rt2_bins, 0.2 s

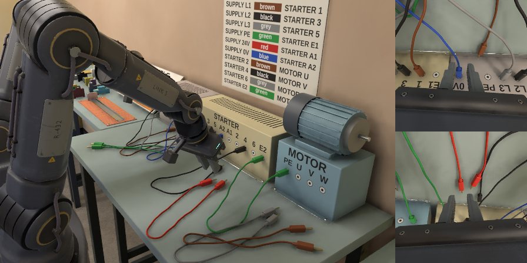R 490 -177 86, 47 15 -87, -31 95 0, 21. L 585 206 94, 51 -4 -86, 7 100 0, 21. Base. Camera 6 -831 526, 52 76 -39, 83 -56 0

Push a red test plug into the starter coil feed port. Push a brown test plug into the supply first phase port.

0 128 128 128 128 128 128 206 123 154 125 128 128 123 206 128 128 128
